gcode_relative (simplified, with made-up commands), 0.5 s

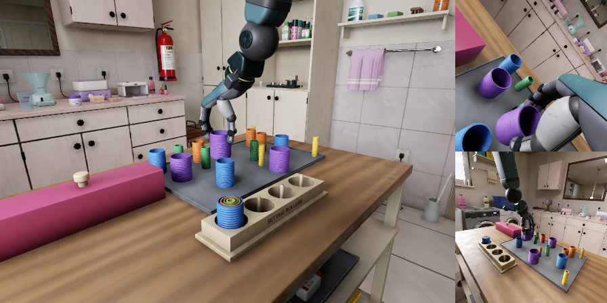R 631 14 112, 2 -11 -99, 99 16 0, 47, tips 15 15 124, 24 77 125, 6 77 125. Camera 138 417 274, 72 -62 -30, -66 -75 -2

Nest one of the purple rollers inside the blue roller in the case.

G91 G1 X-72.9 Y54.6 Z31.9 A0.1 B0.0 C6.5 S32.1
